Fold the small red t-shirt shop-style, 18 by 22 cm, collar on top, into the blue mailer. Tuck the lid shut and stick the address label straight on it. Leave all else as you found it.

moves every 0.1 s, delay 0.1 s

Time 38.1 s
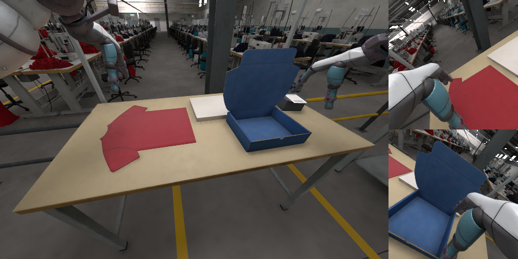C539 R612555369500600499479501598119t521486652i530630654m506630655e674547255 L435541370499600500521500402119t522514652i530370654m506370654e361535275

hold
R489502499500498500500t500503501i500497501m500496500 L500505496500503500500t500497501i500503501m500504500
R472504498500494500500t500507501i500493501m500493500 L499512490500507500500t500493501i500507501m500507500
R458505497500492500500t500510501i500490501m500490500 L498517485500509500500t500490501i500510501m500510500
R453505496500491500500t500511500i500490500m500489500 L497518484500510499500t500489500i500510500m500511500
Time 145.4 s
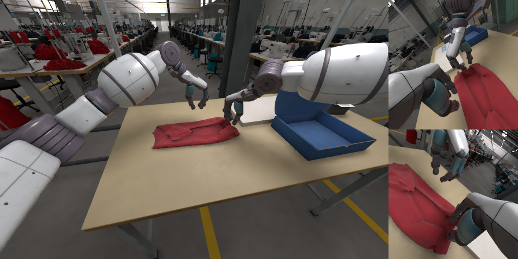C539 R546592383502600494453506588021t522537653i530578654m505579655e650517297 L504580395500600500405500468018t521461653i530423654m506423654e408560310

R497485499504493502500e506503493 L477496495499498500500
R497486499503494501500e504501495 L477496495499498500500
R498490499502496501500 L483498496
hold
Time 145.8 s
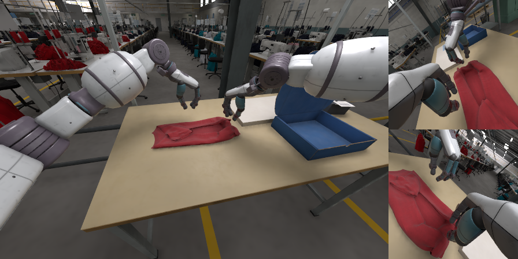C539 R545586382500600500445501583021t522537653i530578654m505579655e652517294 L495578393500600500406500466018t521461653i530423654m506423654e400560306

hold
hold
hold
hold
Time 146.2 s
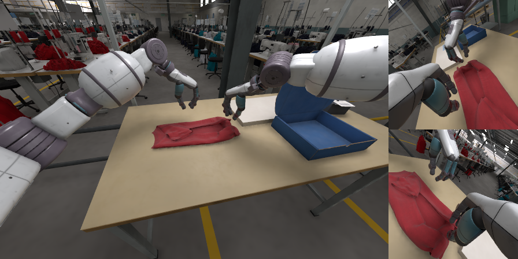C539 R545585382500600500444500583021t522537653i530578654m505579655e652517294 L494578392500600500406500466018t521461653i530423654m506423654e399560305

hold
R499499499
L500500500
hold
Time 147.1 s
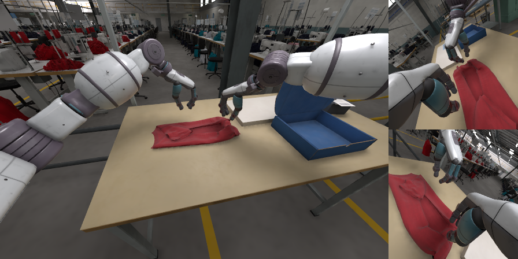C539 R538585380500600500437500577025t521535653i530581654m505581655e650516296 L490578391500600500406500465023t521464653i530420654m506420654e396560304

R462494486500482500500 L475501494500499500500t500509500m500492500
R463495486500483500500i500504500 L476501494500498500500i500495500
R462495486500483500500 L475502493500498501500
R461494486500483500500 L474501494500498500500
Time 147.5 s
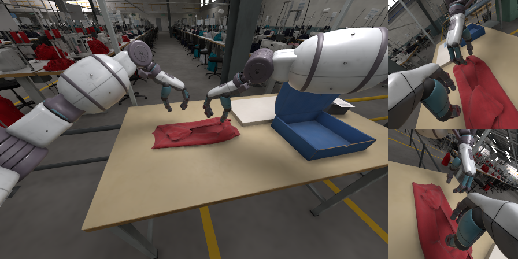C539 R523583373500600500419500559045t521525653i530591654m505591655e643513303 L479579389500600500407500463045t521475653i530409654m505409654e388562299

R462494486500483500500e479499520 L474500494500498500500e482498488
R462494486500483501500 L475501494
R463494486499483501500 L475501494500499500500
R463494486499483500500 L476502494500499500500
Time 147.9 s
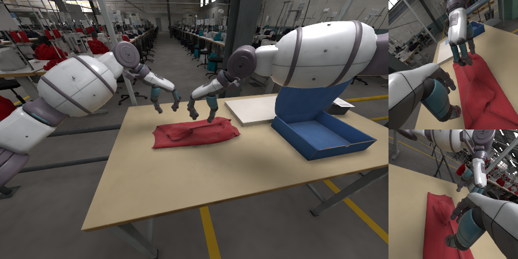C539 R507580367500600501407500537046t521525653i530591654m505591655e635511311 L469579386500600501408500460046t521475653i530409654m505409654e381562293

R465499489500487500500 L483503496
R467505492500491500500 L491505498
R470508494500494501500 L497506499
R470508495500494501500e478505516 L498506500
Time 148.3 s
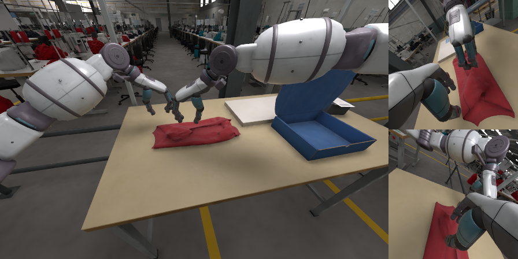C539 R493579362501600501402500518046t521525653i530591654m505591655e624510319 L462580384500600501409500460046t521475653i530409654m505409654e377564289

R470508494500494500500 L497506500
R469507494500494500500 L496506499500499500500
R469507494500494500500 L495506499
R469507494500494500500 L496506499
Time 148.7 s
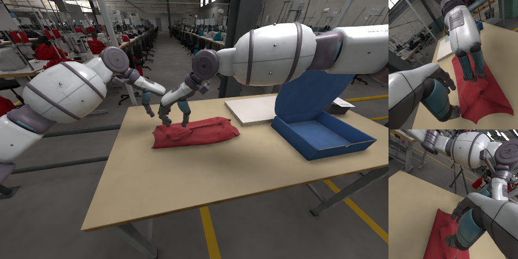C539 R480582359500600500400500510046t521525653i530591654m505591655e613511326 L460583384500600500409500459046t521475653i530409654m505409654e376565288

R469507494500494500500 L497506499
R471507494500494501500 L497506499
R482505496500496501500
hold
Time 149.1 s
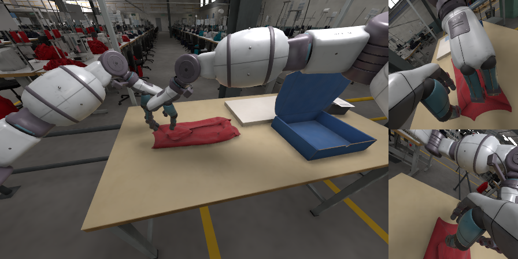C539 R467585357500600500400500501046t521525653i530591654m505591655e602512331 L459585384500600500409500459046t521475653i530409654m505409654e375566287

hold
R501499500
hold
hold
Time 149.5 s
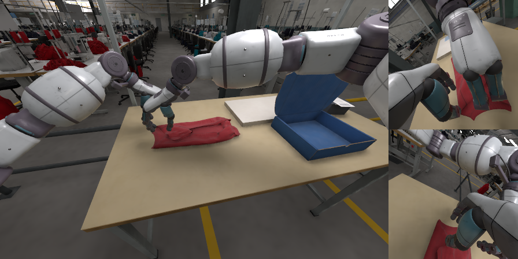C539 R466586357500600500400500499046t521525653i530591654m505591655e600512332 L459586384500600501409500459046t521475653i530409654m505409654e375567287

hold
L499500500
hold
hold
hold
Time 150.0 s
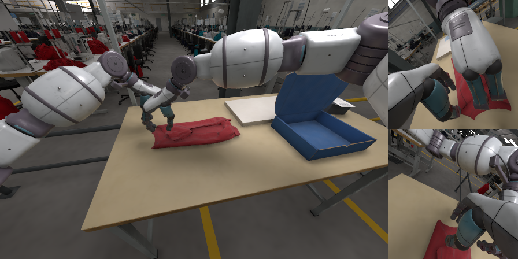C539 R466586357500600500400500500046t521525653i530591654m505591655e600512332 L458586384500600501409500459046t521475653i530409654m505409654e375566286

R499505499500500499500 L500505500500503500500
R497509498500499497500 L500509499500505499500
R496511498500499497500 L500511499500505499500
R496511498500499497500e491503504 L499510500500505499500
R496512497500499497500e491508505 L500510499500506499500
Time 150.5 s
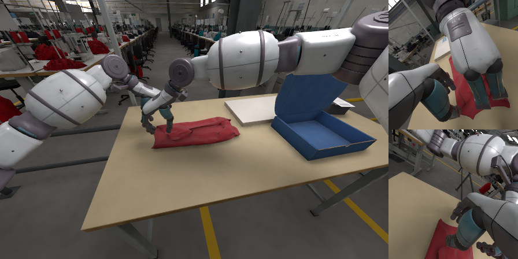C539 R465589356503600500400503499046t521525653i530591654m505591655e598512333 L458589383501600501407501464046t521475653i530409654m505409654e375568286

R497512497500499497500e492510505 L500511499500506499500e500504498
R497512497500499497500e494518506 L500512499500505499500
R496510498500499497500e496526507 L500510499500505499500e501502500
R498512498e497524505 L500511499e501506498
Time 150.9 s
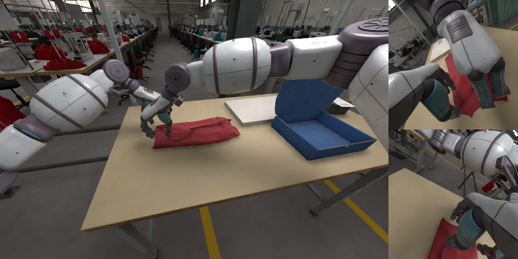C539 R464593355507600501400507497046t521525653i530591654m505591655e595516335 L458593383502600501404503471046t521475653i530409654m505409654e376570286

R499510500e500512502 L499509500
R500510500e501508501 L500510499
R500510500e501509501 L500510500
R501510500 L500511500
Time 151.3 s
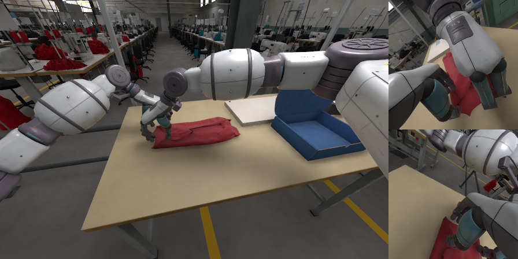C539 R463598355508600500400508497046t521525653i530591654m505591655e594524336 L458597383503600501403503474046t521475653i530409654m505409654e376572286

R500509500 L500509501
hold
L500502500
hold
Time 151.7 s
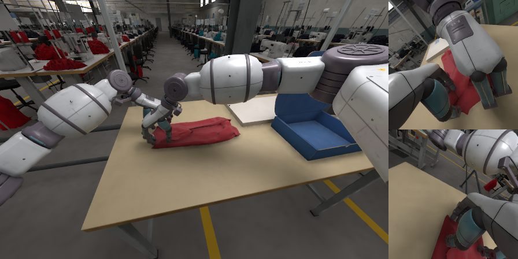C539 R463602354509600500400509497046t521525653i530591654m505591655e594526337 L458601383503600500403503474046t521475653i530409654m505409654e376574285

R500500500
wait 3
L501499500
hold
hold
